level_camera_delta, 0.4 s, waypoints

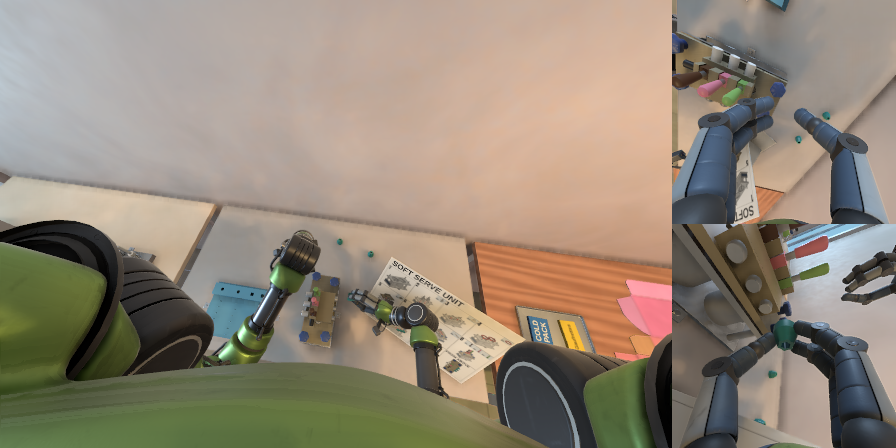R 64 824 181, -88 16 45, -5 -97 24, 15, tips 0 -16 144, 12 18 147, -12 13 145. L -93 703 274, 1 100 1, -18 -1 98, 22, tips 0 20 146, 12 -19 146, -12 -19 147. Base. Camera 975, 0 86 51, 100 0 0

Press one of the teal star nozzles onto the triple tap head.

R469530493499497515485t500518493i500480492m500490496 L500500500t500500500i500500500m500500500 B500500500
